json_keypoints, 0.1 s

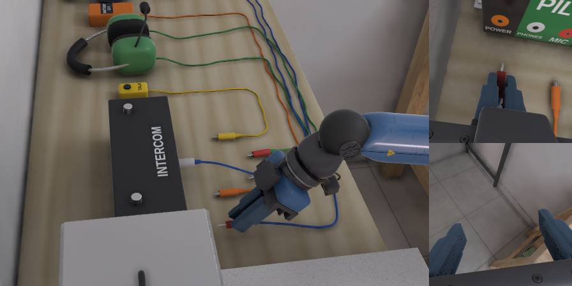R 468 -7 127, 61 43 -67, 76 -54 35, 94. L 167 723 40, 6 64 -77, 100 -9 0, 11. Base. Camera -428 942 772, 71 -20 -67, -23 -97 4
{"right": {"points": [394.8, -58.0, 207.3, 424.7, 24.0, 107.1, 511.7, -37.6, 147.5]}, "left": {"points": [159.5, 646.0, 131.7, 182.2, 721.1, 39.6, 151.3, 724.0, 39.5]}, "base": [0.0, 0.0, 0.000]}

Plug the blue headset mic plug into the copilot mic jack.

{"right": {"points": [394.9, -58.4, 207.2, 424.8, 23.7, 107.1, 511.8, -37.9, 147.5]}, "left": {"points": [178.2, 647.5, 166.4, 195.4, 723.1, 74.3, 175.4, 724.9, 74.3]}}
